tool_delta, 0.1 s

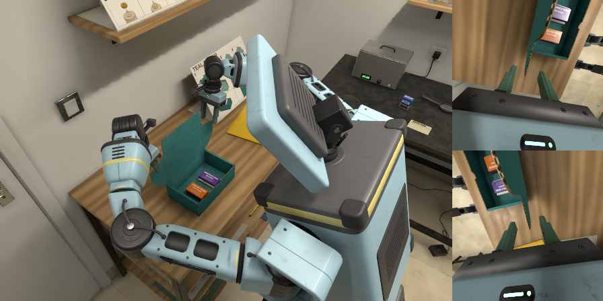R -62 777 941, -10 98 -16, -82 1 57, 47. L -245 771 679, 12 98 18, 82 1 -58, 45. Base. Camera 1802, 1 72 70, 100 -1 0

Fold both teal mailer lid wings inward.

R501501522500500500500 L501499528500500500500 B500500500
